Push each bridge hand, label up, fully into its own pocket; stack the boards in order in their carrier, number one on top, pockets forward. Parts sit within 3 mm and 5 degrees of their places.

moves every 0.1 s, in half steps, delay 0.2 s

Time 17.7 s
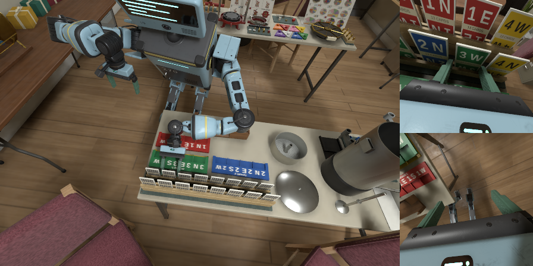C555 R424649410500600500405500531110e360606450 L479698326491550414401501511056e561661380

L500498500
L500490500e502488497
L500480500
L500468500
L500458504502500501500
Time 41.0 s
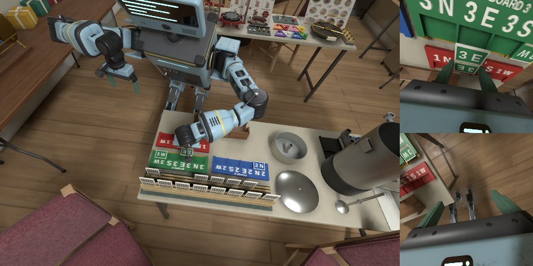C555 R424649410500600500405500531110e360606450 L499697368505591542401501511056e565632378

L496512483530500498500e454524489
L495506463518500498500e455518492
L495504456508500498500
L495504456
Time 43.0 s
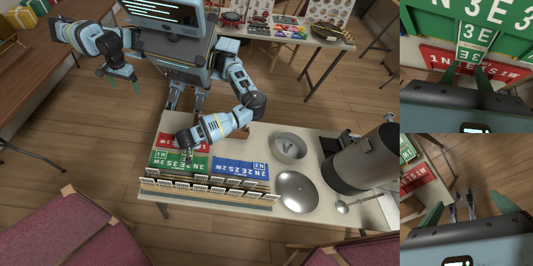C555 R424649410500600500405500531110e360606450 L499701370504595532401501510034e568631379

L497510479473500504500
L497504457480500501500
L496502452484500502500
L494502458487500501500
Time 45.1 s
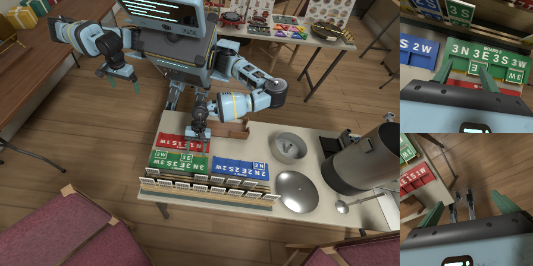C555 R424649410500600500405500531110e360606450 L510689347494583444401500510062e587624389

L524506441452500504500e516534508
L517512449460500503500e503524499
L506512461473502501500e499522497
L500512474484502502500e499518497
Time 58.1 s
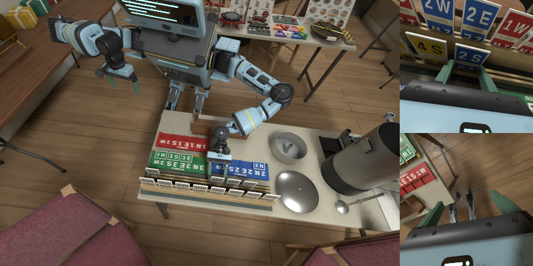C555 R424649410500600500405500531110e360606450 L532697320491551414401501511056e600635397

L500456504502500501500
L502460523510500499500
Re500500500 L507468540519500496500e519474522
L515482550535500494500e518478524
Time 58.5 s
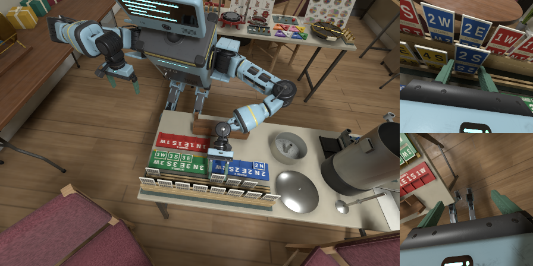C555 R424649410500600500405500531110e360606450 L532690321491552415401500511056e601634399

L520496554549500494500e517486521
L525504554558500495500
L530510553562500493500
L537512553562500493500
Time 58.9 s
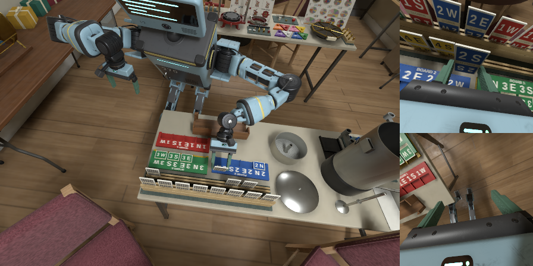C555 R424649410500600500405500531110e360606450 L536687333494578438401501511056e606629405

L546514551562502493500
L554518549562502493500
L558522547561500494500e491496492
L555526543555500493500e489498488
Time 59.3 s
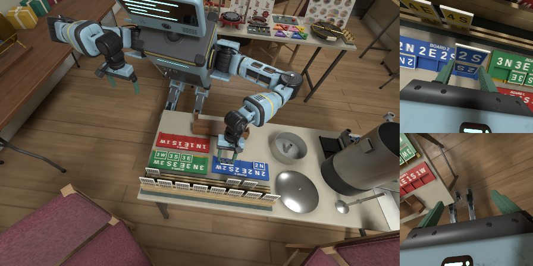C555 R424649410500600500405500531110e360606450 L546689345498598480401501513056e606627405

L551526535548500493500e490500489
L536526528537500495500
L521524519524500496500
L510514511514500497500
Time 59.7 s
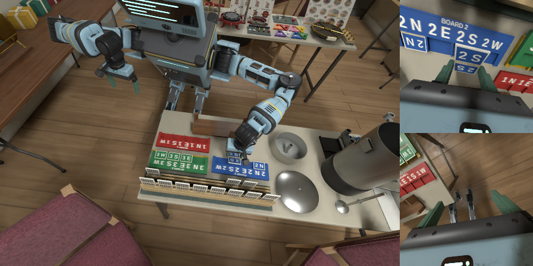C555 R424649410500600500405500531110e360606450 L557695353502599515401500513056e604627403

hold
L500500500
hold
hold
hold
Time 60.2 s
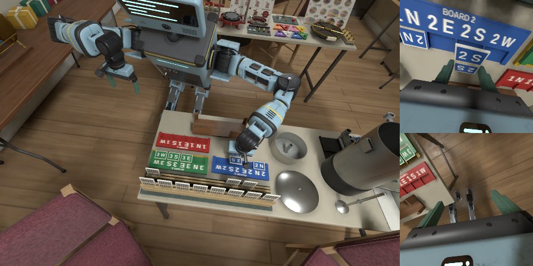C555 R424649410500600500405500531110e360606450 L558697354503598521401501513056e603627402

hold
L506508535518500498500
L511516567538500493500
L510524569548500493500
L507524552549500494500e471510467
L505518518541500496500e458506461
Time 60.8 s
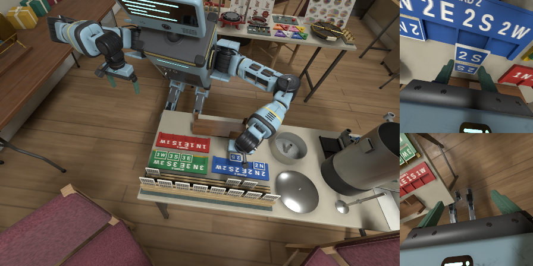C555 R424649410500600500405500531110e360606450 L559699363506592538401501513056e602629400

L499510483528500497500
L493506462517500496500
L493506455508500498500
L495504456
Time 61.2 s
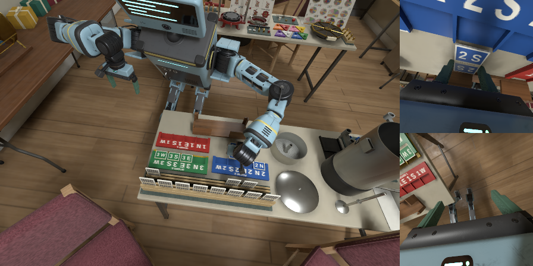C555 R424649410500600500405500531110e360606450 L560703365509578562401501513056e591631391

L495502463
L496502476
hold
L500500496
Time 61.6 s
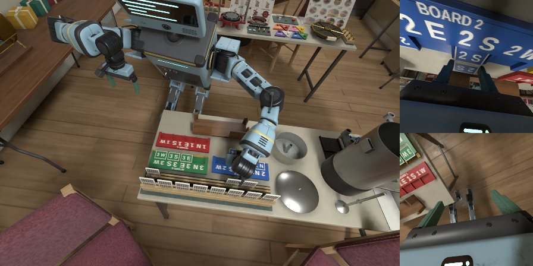C555 R424649410500600500405500531110e360606450 L558703356509577564401501513056e584633386

L501500498500500500510
L500502500500500500506
L502500504497500501500
L502498518483500501500
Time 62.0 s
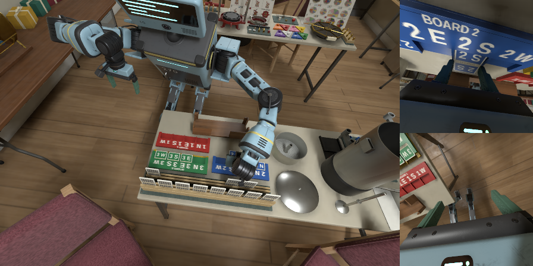C555 R424649410500600500405500531110e360606450 L558703355509577564401501513066e584633386

Re500500500 L504494534466500504472e578470556
L507496548458500506500
L507504559458500506500
L505512551458500506500e583522585
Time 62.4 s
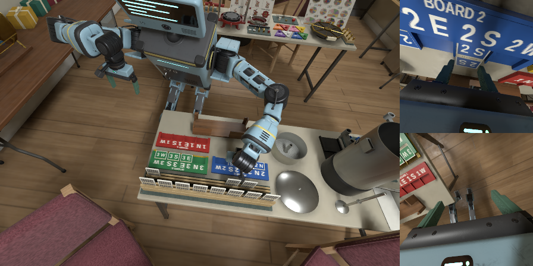C555 R424649410500600500405500531110e360606450 L559703360508587549401501513041e598629396

L501516527461500505500
L498514499468500505500
L495508471476500504500
L493504455482500502500
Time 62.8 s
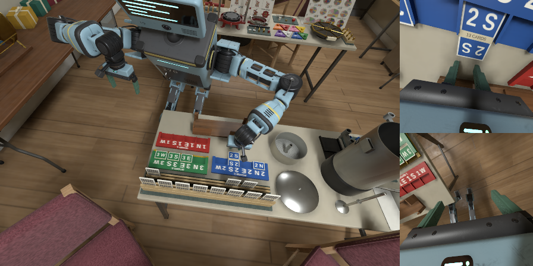C555 R424649410500600500405500531110e360607450 L560705369504598520401501513034e612633411

L493502452484500502500
L496502459489500502500
L497500475
L498500484
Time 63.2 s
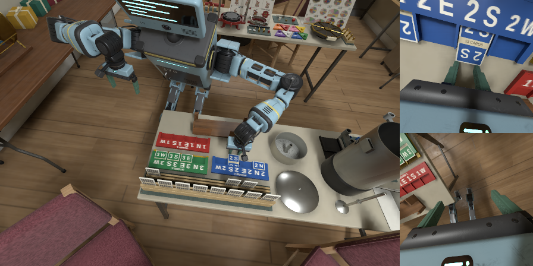C555 R424649410500600500405500531110e360607450 L559706359502600506401501513034e610633409

hold
L499500497
hold
hold
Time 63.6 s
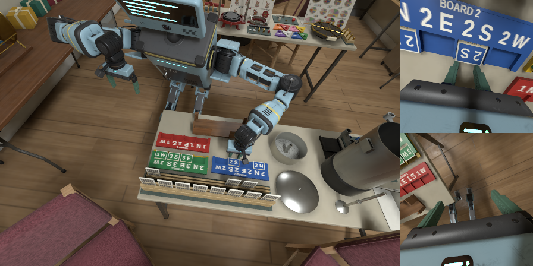C555 R424649410500600500405500531110e360607450 L558706356501600505401501513034e609633408

hold
L499480497493500500500
L499460494486500500500
L494442480472500503500
L489434462461500505528
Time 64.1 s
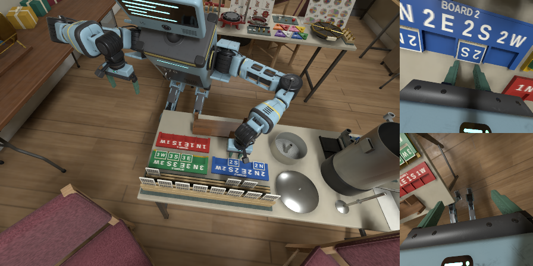C555 R424649410500600500405500531110e360607450 L558702356501600500401501513034e611633410

L485432445451500506500
L482436431443500506500
L482442421441498507500
L481450416441498507500e501498506
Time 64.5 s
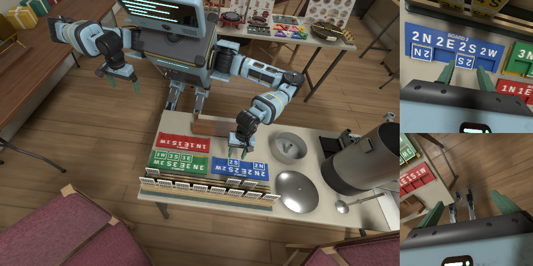C555 R424649410500600500405500531110e360607450 L555687344497593464401501512062e614633416

L481462411441500507500e498498496
L482472410442500508500e492500487
L484490418451500506500
L487504432461500505500
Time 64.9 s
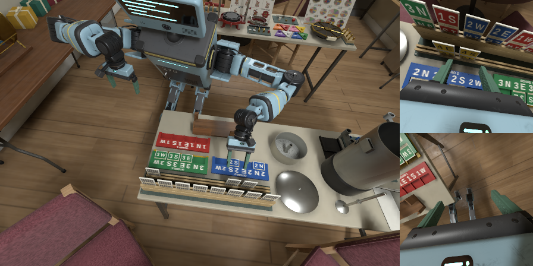C555 R424649410500600500405500531110e360606450 L551678325493569428401501511062e614633414

L493512452473500504500
L497514472484500502500
L497510486493500500500
hold
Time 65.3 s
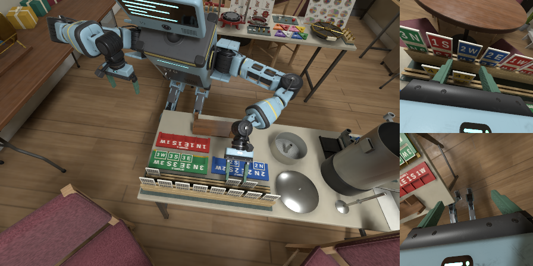C555 R424649410500600500405500531110e360606450 L549680314491552415401501511062e611634410

hold
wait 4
L499514483
L498526466
L497528460
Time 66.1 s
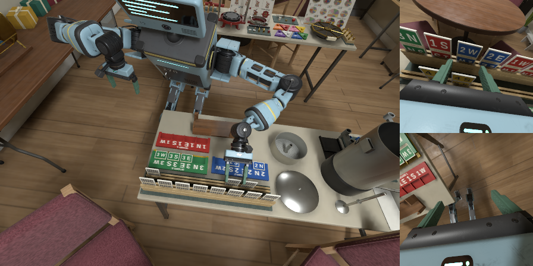C555 R424649410500600500405500531110e360606450 L549681313491551414401501511062e610634409

L498522466
L498516477
L497508486
L500504493
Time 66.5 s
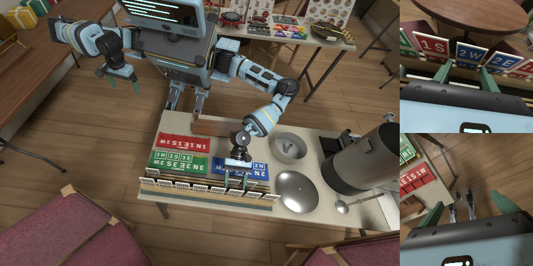C555 R424649410500600500405500531110e360606450 L548686305491551414401501511062e606635403

hold
L500500500
L500500500500500500486
hold
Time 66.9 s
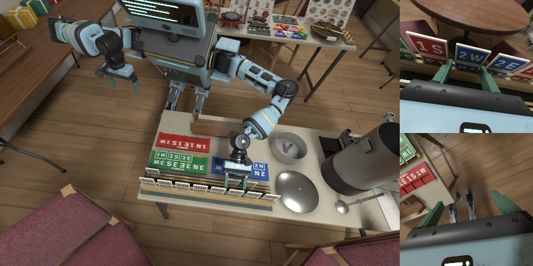C555 R424649410500600500405500531110e360606450 L548687303491551414401501511062e605635403

hold
hold
L500498500
L500492500
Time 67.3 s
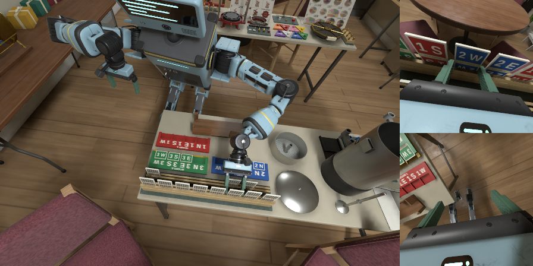C555 R424649410500600500405500531110e360606450 L548687303491551414401501511056e605635403

L500480500
L500466500
L499454502e506482506
L497450501e504482505
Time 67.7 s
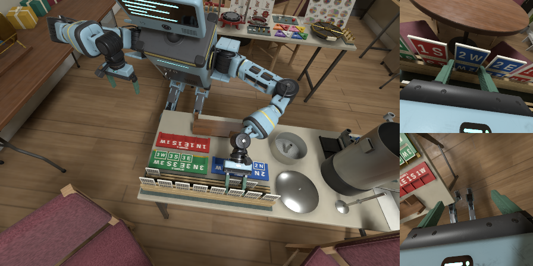C555 R424649410500600500405500531110e360606450 L548684303491551414401501511056e606634404

L500452504e506486509
Re500500500 L504460531506500499500e516488523
L507470559513500499500
L508486579531500496500
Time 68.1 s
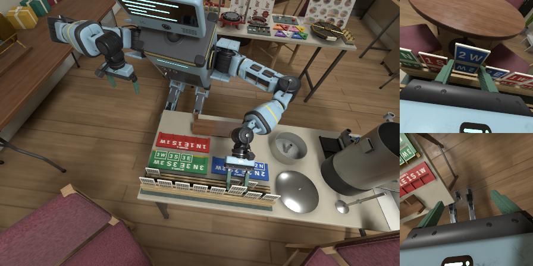C555 R424649410500600500405500531110e360606450 L548673305491551415401501511056e608631406

L507502588551500495500
L507518588562500493500
L506526587565500492500
L503532583565500492500
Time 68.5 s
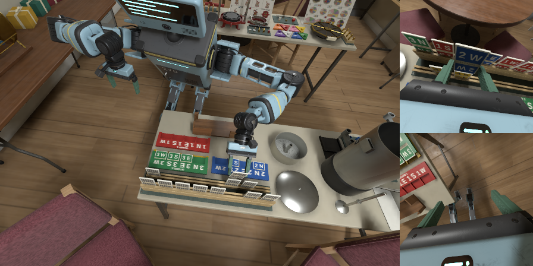C555 R424649410500600500405500531110e360606450 L550672322493573432401501511056e611629411

L504540579565502492500
L506550575565500492500
L506558571564500494500
L505562558557500494500
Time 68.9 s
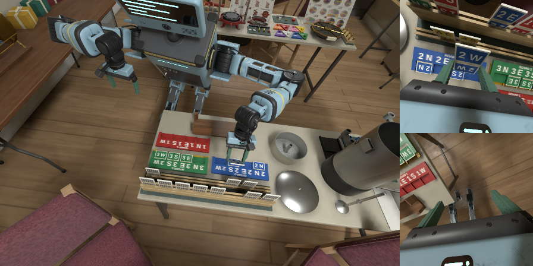C555 R424649410500600500405500531110e360606450 L551679340498596474401501512056e608627407

L503564547549500494500
L503556533537500495500
L501542520521500497500
L501522510510500499500
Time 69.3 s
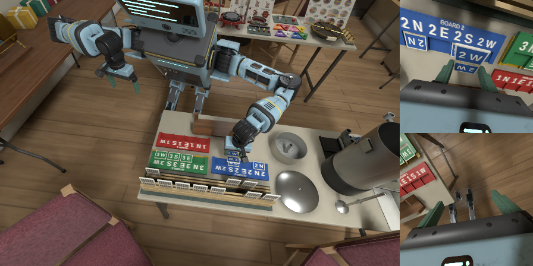C555 R424649410500600500405500531110e360606450 L552693352502599514401501512056e603629401

hold
hold
hold
hold
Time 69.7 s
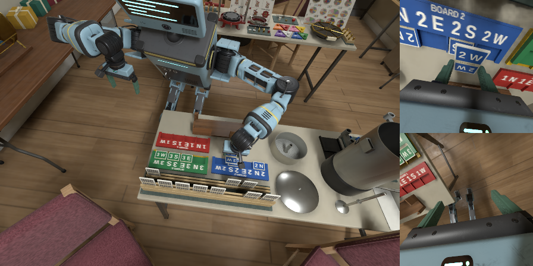C555 R424649410500600500405500531110e360606450 L552697354503598521401501512056e602629400

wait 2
L478508538518500498500e481494485
L456518572539500495500
L458522573548500493500
L470524557548500496500
L484520521541500496500
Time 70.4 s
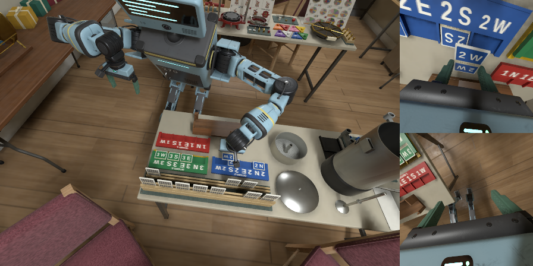C555 R424649410500600500405500531110e360606450 L546699364506592538401501513056e596630394

L493512486529500495500
L492506464518498498500
L493504455
L495502456
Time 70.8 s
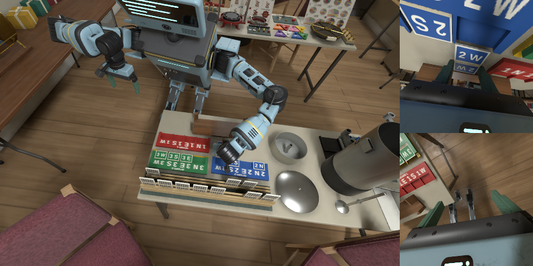C555 R424649410500600500405500531110e360606450 L543703366508578562401501512056e585634386

L496502462500502500500e464500482
L496502476
L498500489
hold
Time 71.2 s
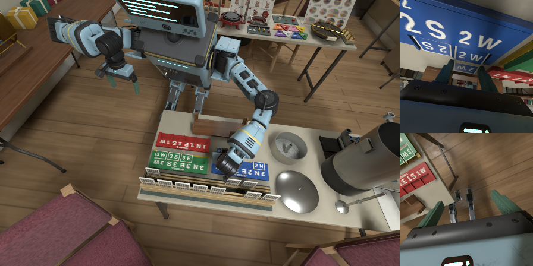C555 R424649410500600500405500531110e360606450 L542703357508577564401501512056e578635382

L501502498500500500510
L500502500500500500506
L501500503497500501500
L504496517482500502500
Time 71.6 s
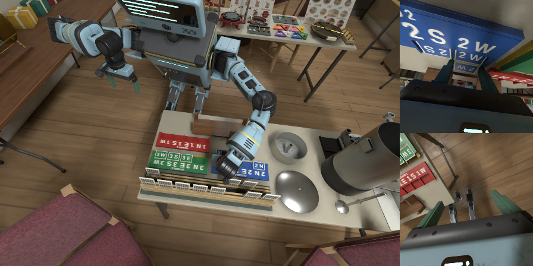C555 R424649410500600500405500531110e360606450 L542703357509577564401501513066e577635382

L505492532465498503472
L506498549459498504500
L507506559458500506500
L505512551458500506500
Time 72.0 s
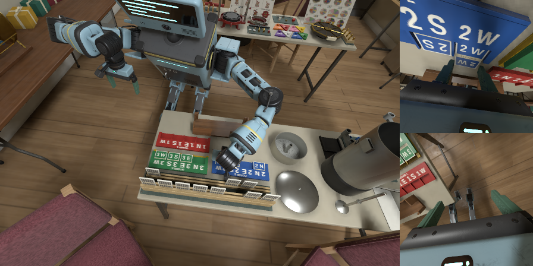C555 R424649410500600500405500531110e360606450 L543703362507587549401501512041e591631391

L501516527461500505500
L498514499468500505500
L495508471476500504500e508496505
L493504455482502502500e493492493
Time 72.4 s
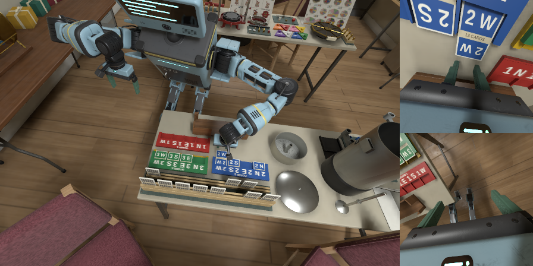C555 R424649410500600500405500531110e360606450 L544706370503598520401501512034e604632402

L493502452484500502500
L496500462490500501500
L499500473
L498500484
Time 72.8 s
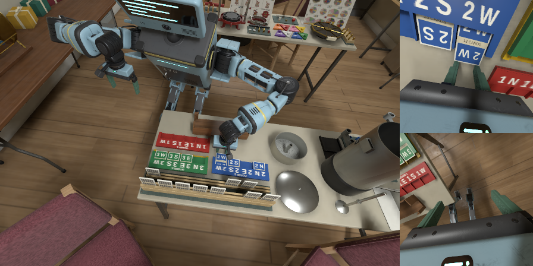C555 R424649410500600500405500531110e360606450 L542706361501600507401501512034e602631400

L498500492
hold
hold
hold
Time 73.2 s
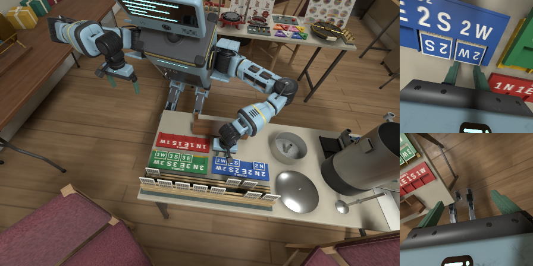C555 R424649410500600500405500531110e360606450 L542706358502600506401501512034e601631399

hold
L498480499493500500500
L497460493484500502500
L493442481472500503500
L490434465459500504528
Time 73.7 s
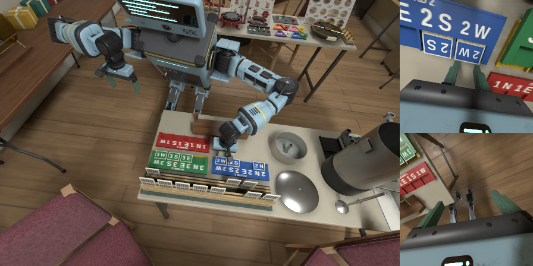C555 R424649410500600500405500531110e360606450 L542702357501600500401501512034e603630401

L484432444451500506500e516484520
L481436430445500507500
L479442422441500507500
L480450418441500507500
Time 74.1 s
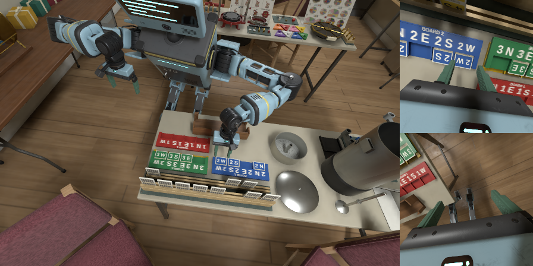C555 R424649410500600500405500531110e360606450 L538687346497593465401501512062e606627405

L480462413441500507500
L481474411443498506500
L483490420451500506500e484512480
L485502431461500505500e484510477
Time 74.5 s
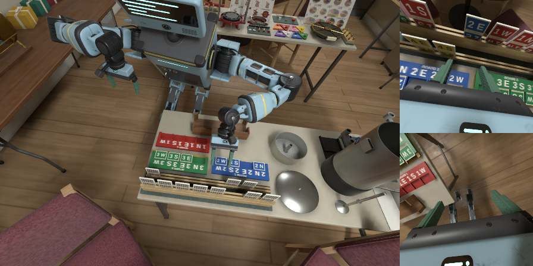C555 R424649410500600500405500531110e360606450 L534679327493569428401501511062e605629403

L491512451472500503500
L495514471483500501500
L500510486
hold
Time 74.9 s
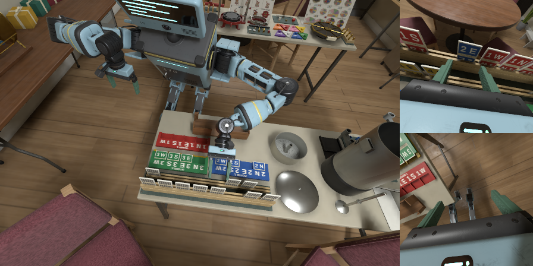C555 R424649410500600500405500531110e360606450 L531680315491551415401501511062e602632399

L500502500499500502500
hold
hold
hold
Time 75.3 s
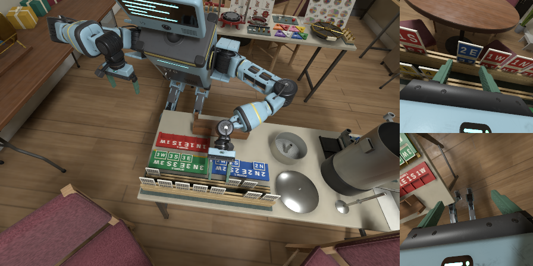C555 R424649410500600500405500531110e360606450 L531681315491550414401500511062e601632399

hold
L499514483
L497526467
L495528463
L496522466
L497516475
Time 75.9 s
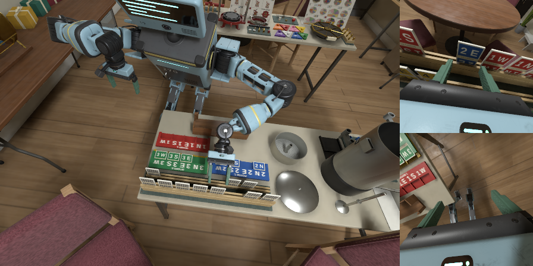C555 R424649410500600500405500531110e360606450 L531684310491550414401501511062e598634396

L498508484
L500504493
hold
hold
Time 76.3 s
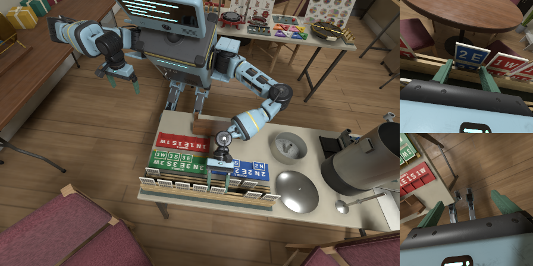C555 R424649410500600500405500531110e360606450 L530687305491550414401500511062e596635394

L500500500500500500486
hold
hold
hold
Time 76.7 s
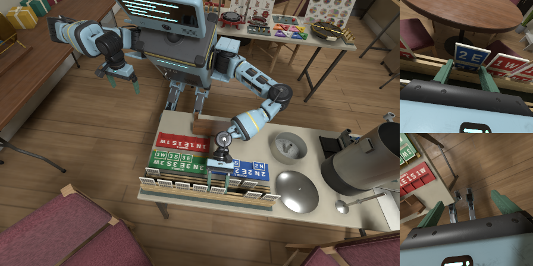C555 R424649410500600500405500531110e360606450 L530687305491550414401500511056e596635394

hold
L500492500
L500480500e502486501
Re500498500 L500464500e505480503
L499454502e506480506
L500450500
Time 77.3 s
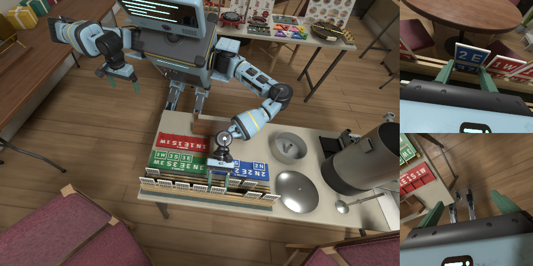C555 R424650410500600500405500531110e360607450 L530685305491550414401500511056e597633395

L502456504
L507458526503500499500
L515468555510500499500
L529484569527500499500
